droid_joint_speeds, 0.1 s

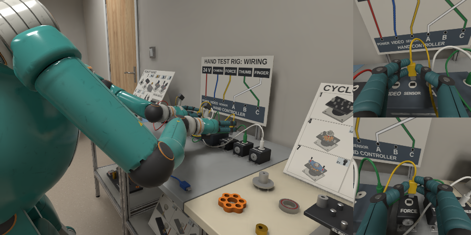R joints 39 33 -43 94 -36 -54 159, 645 -173 887, 99 -6 -14, -3 -98 21, 10, tips 0 -13 145, 12 13 146, -12 15 147. L joints 66 22 -74 82 154 76 -1, 644 20 900, 99 6 -14, 4 -99 -16, 10, tips 0 14 145, 12 -12 146, -12 -14 146. Torso joints 472. Base. Camera 26 -729 1126, 54 80 -25, 83 -56 1

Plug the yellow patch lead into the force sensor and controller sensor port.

[-0.06, -0.11, 0.03, -0.18, -0.23, 0.14, 0.20, 1.00, 0.000, 0.000, 0.000, 0.000, 0.000, 0.000, 0.000, 0.000, 0.000, -0.06, -0.03, -0.01, -0.11, -0.08, -0.08, 0.07, 1.00, 0.000, 0.000, 0.000, 0.000, 0.000, 0.000, 0.000, 0.000, 0.000, 0.000, 0.000, 0.000, 0.00]
